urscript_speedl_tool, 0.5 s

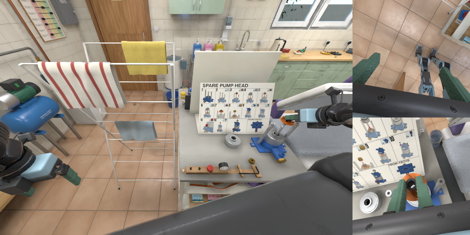R 511 352 402, 2 70 71, 100 0 -3, 19. L -360 384 134, 0 100 0, 97 0 25, 110. Base. Head -14 41. Camera 565, 0 66 75, 100 0 0

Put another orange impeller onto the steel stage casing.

speedl(in_tool([-0.013, 0.001, 0.017, 0.01, -0.03, -0.01]), a=5) # right
rq_move(255) # right
speedl(in_tool([0.000, 0.000, 0.000, 0.00, 0.00, 0.00]), a=5) # left
rq_move(0) # left
set_base([0.000, 0.000, 0.000])
set_head([0.00, 0.00])
